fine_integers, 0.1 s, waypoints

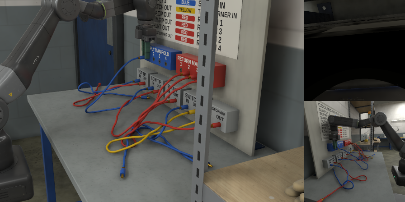R 716 200 212, 3 5 -100, -2 -100 -5, 13. Base. Camera 61 -1128 498, 44 84 -31, 89 -46 1
71592,20020,21247,-30896,248,-408,1325,0,0,0

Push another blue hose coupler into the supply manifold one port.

71760,19807,21056,-31032,254,-512,34,9,17,1
